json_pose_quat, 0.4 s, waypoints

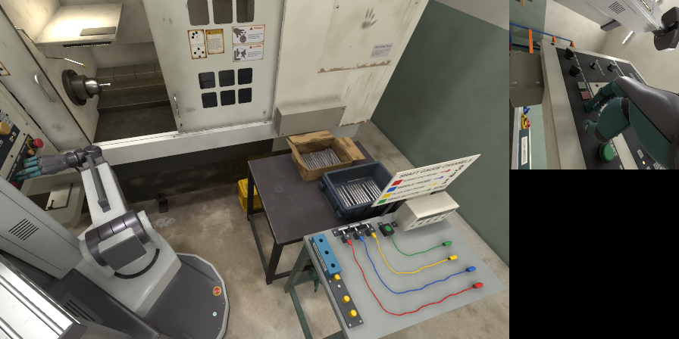R 58 523 296, -76 65 -8, -51 -50 70, 26, tips 15 27 122, 23 68 122, 7 67 122, -9 31 78, -18 32 70. Base. Camera -45 -477 1020, 58 28 -76, 47 -88 3
{"arm": {"position": [0.058, 0.523, 0.296], "rotation": [0.025, 0.542, -0.499, -0.676], "gripper": 0.026, "thumb": [0.015, 0.027, 0.122], "index": [0.023, 0.068, 0.122], "middle": [0.007, 0.067, 0.122], "ring": [-0.009, 0.031, 0.078], "little": [-0.018, 0.032, 0.070]}, "base": [0.000, 0.000, 0.000]}

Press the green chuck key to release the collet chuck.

{"arm": {"position": [0.058, 0.524, 0.296], "rotation": [0.027, 0.539, -0.505, -0.674], "gripper": 0.025, "index": [0.023, 0.070, 0.123], "middle": [0.006, 0.069, 0.123], "ring": [-0.009, 0.031, 0.077]}, "base": [0.000, 0.000, 0.001]}
